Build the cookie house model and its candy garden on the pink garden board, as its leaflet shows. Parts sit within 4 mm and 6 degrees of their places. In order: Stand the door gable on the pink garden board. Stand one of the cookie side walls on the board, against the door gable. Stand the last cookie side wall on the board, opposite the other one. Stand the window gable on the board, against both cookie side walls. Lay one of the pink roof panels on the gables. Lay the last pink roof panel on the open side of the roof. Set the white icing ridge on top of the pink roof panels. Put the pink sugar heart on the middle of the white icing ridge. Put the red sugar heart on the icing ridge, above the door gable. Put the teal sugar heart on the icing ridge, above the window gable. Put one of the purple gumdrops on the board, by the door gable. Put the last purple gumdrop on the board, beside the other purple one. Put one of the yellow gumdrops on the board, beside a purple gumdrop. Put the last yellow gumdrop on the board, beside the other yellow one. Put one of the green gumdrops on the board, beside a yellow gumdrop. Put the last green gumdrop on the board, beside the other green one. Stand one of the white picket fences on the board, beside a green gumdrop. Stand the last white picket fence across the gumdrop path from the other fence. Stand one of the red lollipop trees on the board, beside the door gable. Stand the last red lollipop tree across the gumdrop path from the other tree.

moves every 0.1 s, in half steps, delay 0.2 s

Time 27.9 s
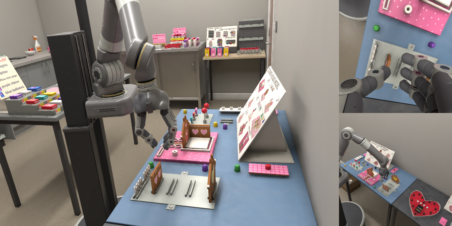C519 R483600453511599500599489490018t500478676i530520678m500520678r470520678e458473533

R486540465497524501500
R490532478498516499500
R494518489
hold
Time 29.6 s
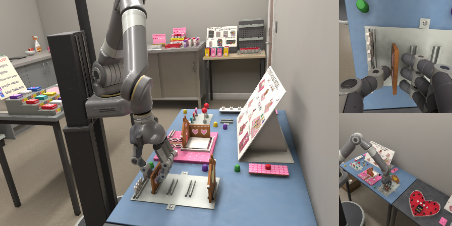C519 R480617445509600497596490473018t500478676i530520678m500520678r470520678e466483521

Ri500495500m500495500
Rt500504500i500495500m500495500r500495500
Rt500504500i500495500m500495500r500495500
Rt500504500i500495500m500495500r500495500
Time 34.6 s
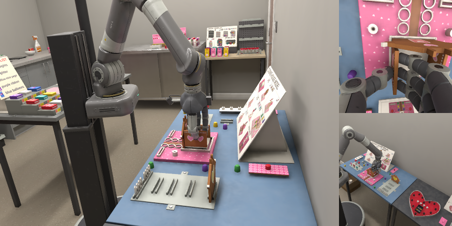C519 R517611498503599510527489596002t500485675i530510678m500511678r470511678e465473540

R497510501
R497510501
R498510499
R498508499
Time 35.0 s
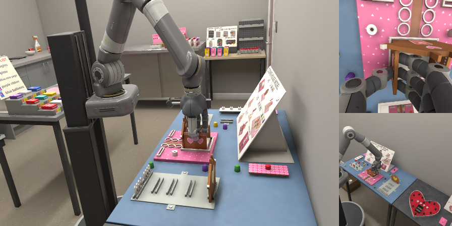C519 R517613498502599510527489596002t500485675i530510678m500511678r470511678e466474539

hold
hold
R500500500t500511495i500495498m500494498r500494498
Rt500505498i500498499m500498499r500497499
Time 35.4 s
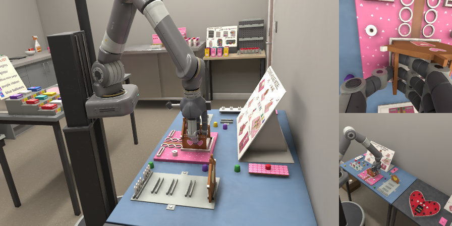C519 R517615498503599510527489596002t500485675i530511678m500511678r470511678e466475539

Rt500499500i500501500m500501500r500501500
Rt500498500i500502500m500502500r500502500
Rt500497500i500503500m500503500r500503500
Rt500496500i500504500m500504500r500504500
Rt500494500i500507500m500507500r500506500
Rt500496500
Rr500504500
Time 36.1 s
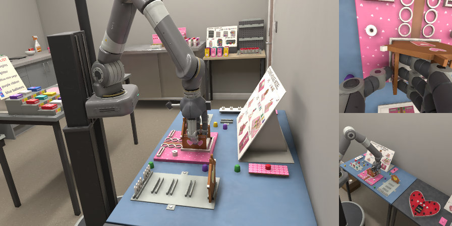C519 R517615498503599510527489596014t500480675i530517678m500517678r470517678e466475539

hold
hold
hold
R502478501500502500500t500499500i500501500m500501500r500501500
R504454500500506500500
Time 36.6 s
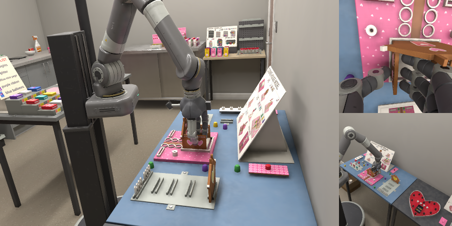C519 R517615498503599510527489596018t500478675i530520678m500520678r470520678e466475539

R511442501500516500500
R517442501500526500500
R522450499500530500500
R523458498500534500500
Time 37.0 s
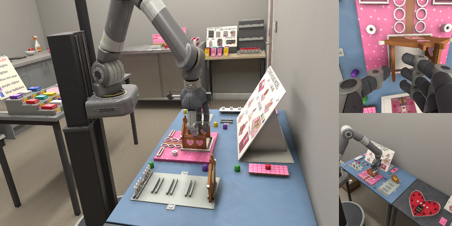C519 R520602498504599510541489591020t500478676i530520678m500521678r470521678e461471544

R521468492500536500500
R516474485500536500500
R512478475500536500500
R505482465500536500500
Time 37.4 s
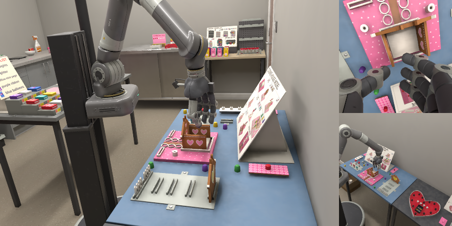C519 R524595496507599508564490576020t500478676i530520678m500521678r470521678e460470547

R502488454500536500500
R497490446500536500500
R491492438500536500500
R489496433500536500500e519514483
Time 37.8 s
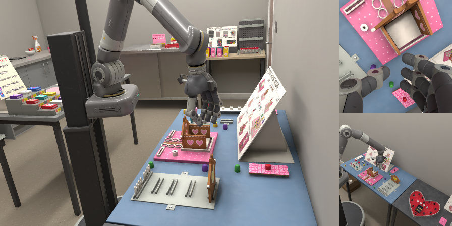C519 R524592485509599506583490555020t500478676i530520678m500521678r470521678e462471545

R491498430500534500500e523516480
R494500429500534500500e523518475
R495500427498536499500
R495500425498536499500
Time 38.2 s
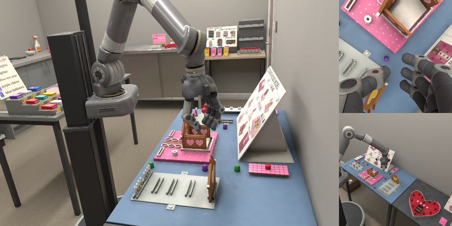C519 R522591471510599504594490533020t500478676i530520678m500521678r470521678e467475540

R499502427498536499500
R502504426498536499500
R503506427500536500500
R504506425500534500500
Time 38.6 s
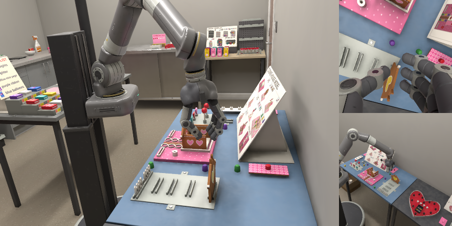C519 R522592454510599501599490505020t500478676i530520678m500521678r470521678e472481532

R504508429498532499500
R505508438498530499500
R504508453498522499500
R505510471498514499500
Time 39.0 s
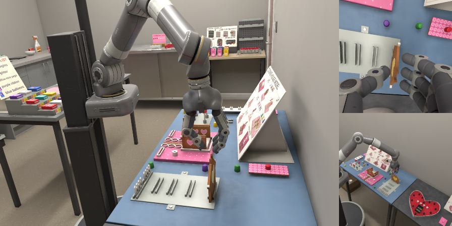C519 R523594437510600498597490478020t500478676i530520678m500521678r470521678e478489524

R501506487
hold
hold
R500500500
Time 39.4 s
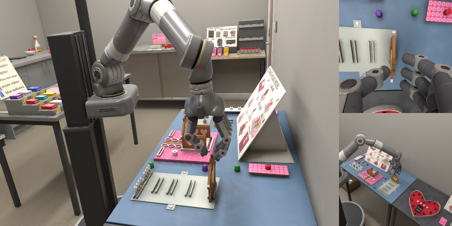C519 R523595435510599497596490474020t500478676i530520678m500521678r470521678e479492521

R500504500
R500518500
R500534500500502500500
R501540498
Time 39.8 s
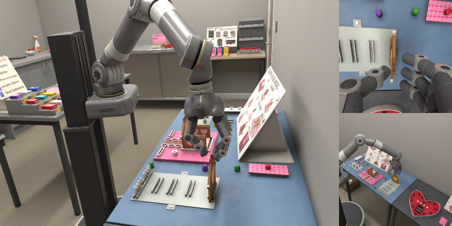C519 R523596435510599497596490474020t500478676i530520678m500521678r470521678e480492521

R500538500
R500532500
R500526500
R500514500
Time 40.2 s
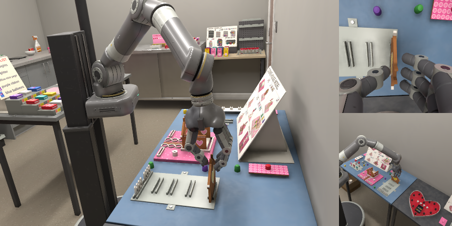C519 R524605434510599497596490473020t500478676i530520678m500521678r470521678e481495519

hold
hold
R500500500
Rt500503500i500496500m500496500r500496500
Rt500504500i500495500m500495500r500495500
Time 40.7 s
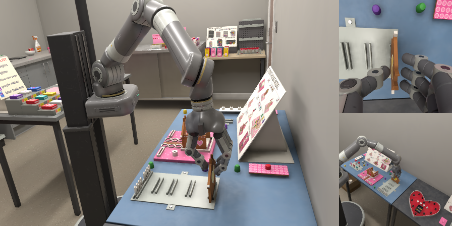C519 R524607434510599497596490473020t500478676i530520678m500521678r470521678e482496519

Rt500504500m500495500r500495500
Rt500504500i500495500m500495500r500495500
Rt500504500i500495500m500495500r500495500
Rt500504500i500495500m500495500r500495500
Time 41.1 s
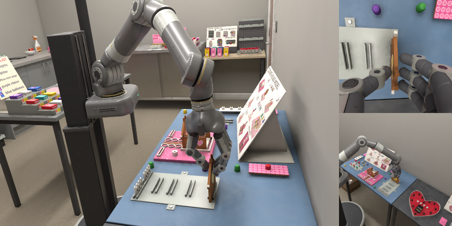C519 R524607434510599497596490473011t500482675i530515678m500515678r470515678e482496519

Rt500504500i500495500m500495500r500495500
Rt500499500i500495500m500494500r500495500
Rt500502499i500499499m500498499r500499499
Rt500508497i500497498m500497498r500497498
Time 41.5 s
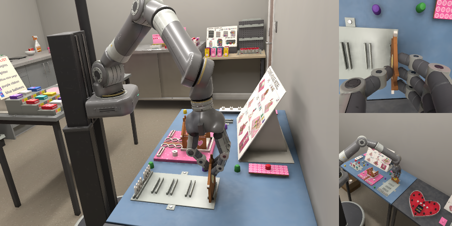C519 R524607434510599497596490473004t500483676i530510679m500510679r470510679e482496519

Rt500515494i500496497m500496497r500495497
Rt500515493i500494497m500494497r500494497
R500496500t500514494m500493497r500493497
R500482500i500493497
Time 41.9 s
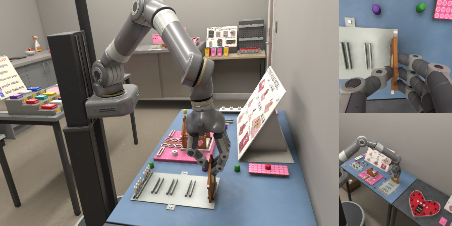C519 R524607434510599497596490473002t500485675i530511678m500511678r470511678e482496519

R501468503
R503466517
R504472533e501478531
R510480560
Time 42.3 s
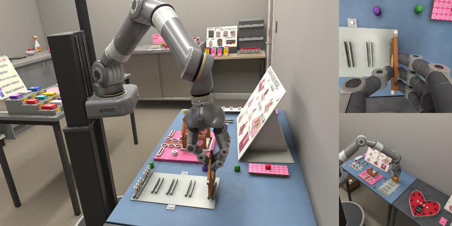C519 R524601437510599497596489473002t500485675i530511677m500511678r470510678e480493521

R516486585
R514490597
R515492600
R517494601
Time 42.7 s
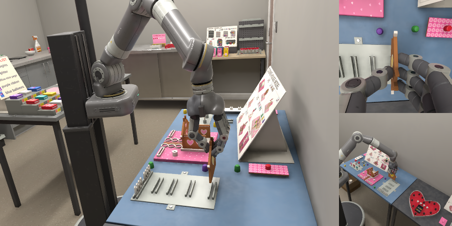C519 R527598453510599497596489473002t500485675i530511677m500510678r470510678e479485533

R517496601
R515498600
R515500600
R517500601
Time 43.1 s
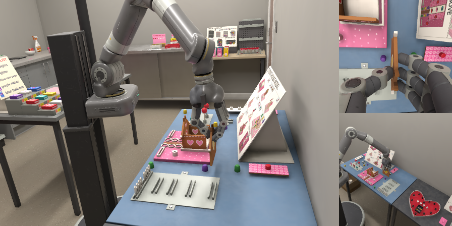C519 R530598475510599496596489473002t500485675i530511677m500510678r470510678e475477546

R518498599
R517498592501500503500
R515502582
R510508560
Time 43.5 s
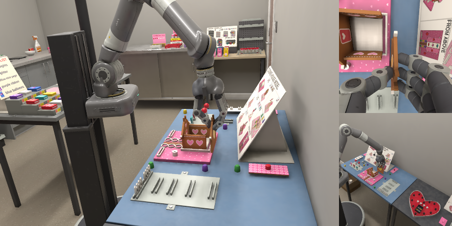C519 R534598499509599496596490473002t500485675i530511677m500510678r470510678e470472557

R505510537
R503506517
R502502505
R500500500503500499500
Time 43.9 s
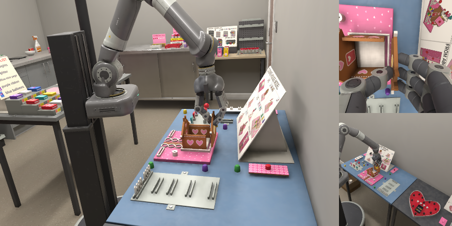C519 R535599506509600497596490473002t500485675i530511677m500510678r470510678e469471561

hold
hold
hold
R495500502
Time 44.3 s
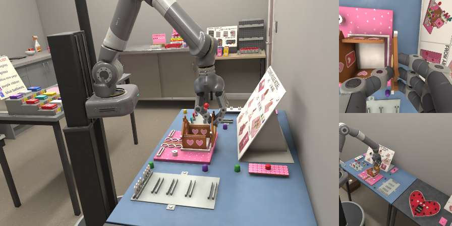C519 R535599506510600498596490473002t500485675i530511677m500510678r470510678e469472560

R489500504
R489500504
R489500504498498499500
R490500502
R489500504e498498510
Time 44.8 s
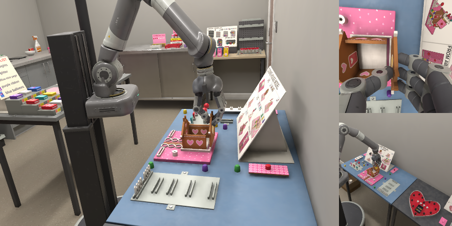C519 R533600507510600498596490473002t500485675i530511677m500510678r470510678e467471560

R492502503499500502500e500500509
R496508503
R498510499
R496510498
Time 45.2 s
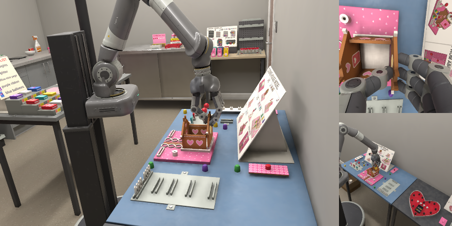C519 R532600508509600497596490474002t500485675i530511677m500510678r470510678e467470561

R497510501
R497510501
R497510501
R497510501
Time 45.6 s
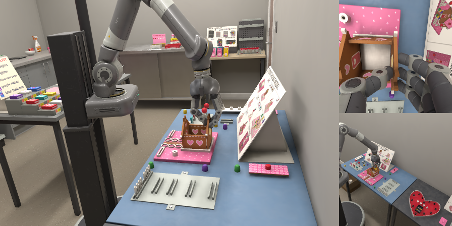C519 R531603508509600497596490474002t500485675i530511677m500510678r470510678e468471561

R500506500
hold
hold
hold
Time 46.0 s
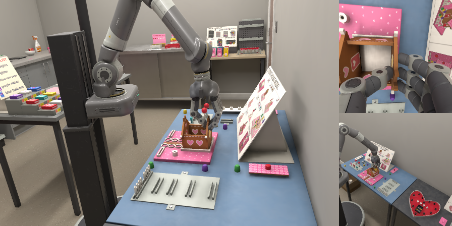C519 R531604508509600497596490474002t500485675i530511677m500510678r470510678e469472561

Rt500507498i500497499m500496499r500497499
Rt500501500i500499500m500499500r500499500
Rt500499500i500502500m500502500r500502500
Rt500497500i500503500m500503500r500503500
Rt500496499i500504499m500504499r500504499
Rt500493500i500507500m500508500r500507500
Rt500495500
Rr500505500
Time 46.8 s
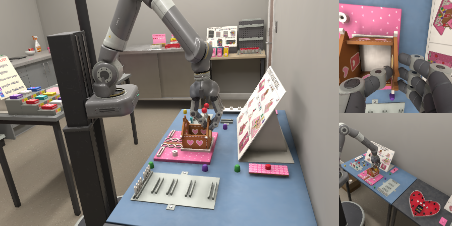C519 R531604508509600497596490474009t500482675i530514677m500514678r470514678e469471561

Ri500502500
Rr500501500
Ri500501500
hold
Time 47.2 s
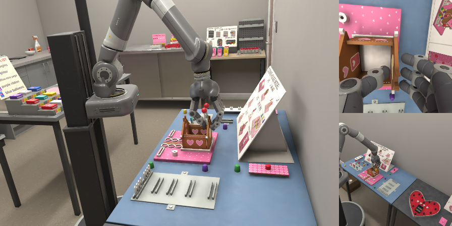C519 R531604508509600497596490474020t500477676i530520678m500520678r470520678e469471561

hold
R499478502t500491500i500509500m500509499r500509500
R500452504t500483500i500517500m500517499r500517500
R499428513500496500500t500478500i500521500m500520500r500521500
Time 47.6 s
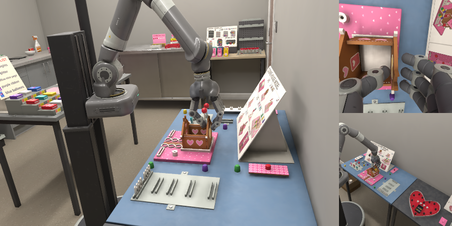C519 R531601508509600497596490474027t500474676i530524678m500524678r470524678e468471561

R497414521500492500500i500517500m500516500r500516500
R496408536500488500500
R496414551501484503500i500504500r500504500
R496428571501478503500
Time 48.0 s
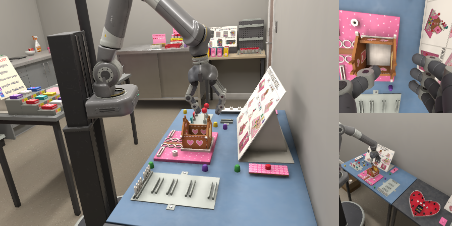C519 R530582514510599497598489481064t500455676i530543678m500543678r470543678e454465564

R496446584501472503500
R497466596500468504500
R504482599500466504500
R518500599502466505500
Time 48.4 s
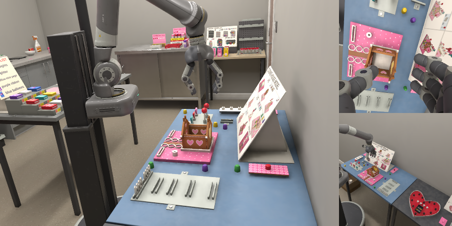C519 R529572533509600499600491503066t500454676i530544678m500543678r470543678e440462565

R529512598503466504500
R538524593501466503500
R545530587501466503500
R552534582501466503500
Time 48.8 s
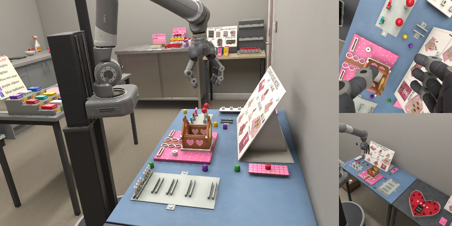C519 R536575554506600501595494529066t500454676i530544678m500543678r470543678e443462568

R556538579499468502500
R557542575500468500500
R559544572500468500500
R563546569500470500500e570532535
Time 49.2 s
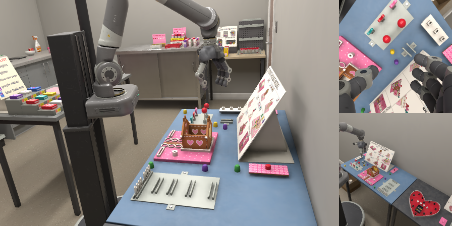C519 R549584572504600502585496552066t500454676i530544678m500544678r470543678e458467575

R563546567500472500500e569536537
R564548565500470500500e568540530
R566548562501470498500e568546525
R570548557501472498500e568552525
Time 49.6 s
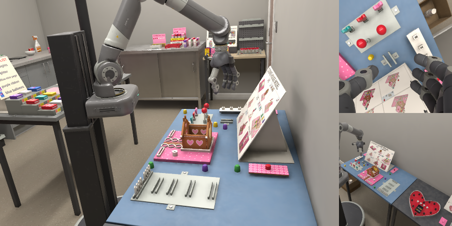C519 R561593585502600501573498569066t500454676i530544678m500544678r470543678e474475582

R571548555500472500500
R576550551500470500500
R580550542501470498500
R584550528499470497500
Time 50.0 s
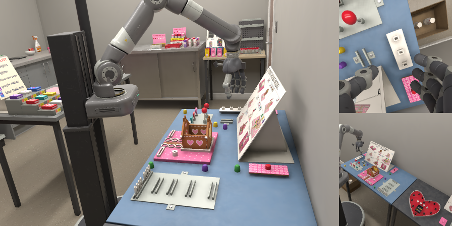C519 R579605599500600501553499585066t500454676i530544678m500544678r470543678e490489588

R586546514499472497500
R587540490501478498500
R582532466501482498500
R576526452499486497500
